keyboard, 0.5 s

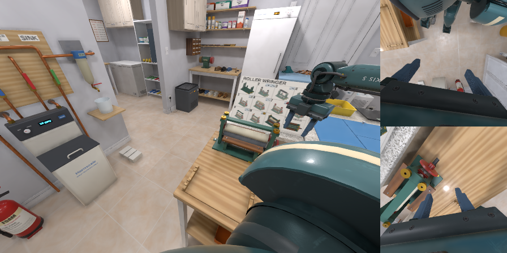R 416 291 408, 0 100 1, 48 1 -88, 56. L -241 97 15, 0 100 0, -78 0 -62, 110. Base. Head -39 34. Camera 544, 0 57 82, 100 0 0

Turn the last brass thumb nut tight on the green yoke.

R> d23 r14 s90 z54
